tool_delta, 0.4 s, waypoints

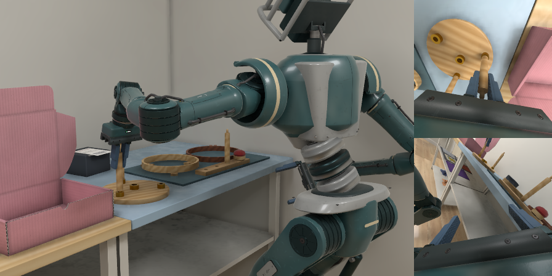R 265 474 1682, -96 19 -22, -28 -77 57, 110. L -251 328 1399, -19 97 18, -69 0 -72, 18. Base. Camera 1240, 0 18 98, 100 0 0

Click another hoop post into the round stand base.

L504500517500500500482 B500500500
